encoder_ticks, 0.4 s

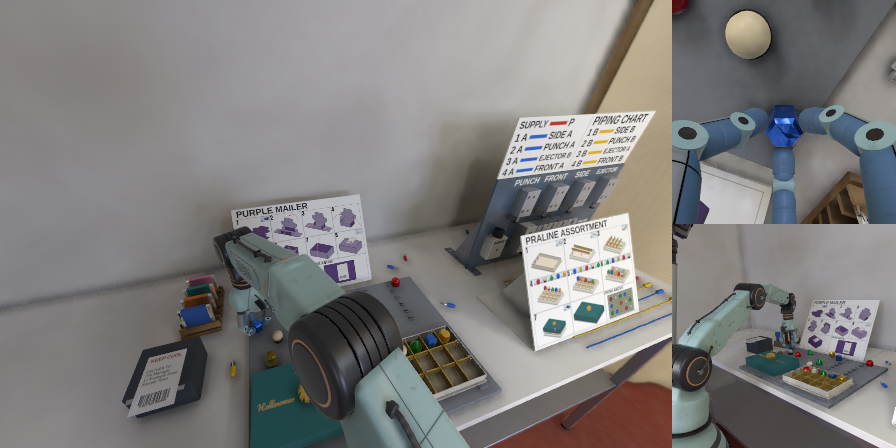R joints -41 49 47 -7 76 -63, 490 427 902, 0 -1 -100, -26 97 -1, 28, tips 0 -22 147, 19 11 147, -20 11 147. Torso joints 187. Base. Camera 68 210 1460, 86 0 -51, 0 -100 0
1584,2608,2582,1964,2916,1334,28,0,-22,147,19,11,147,-20,11,147,187,0,0,2048

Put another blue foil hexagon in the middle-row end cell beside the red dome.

1585,2610,2584,1964,2911,1334,8,0,-15,145,10,5,145,-13,8,145,187,0,0,2048
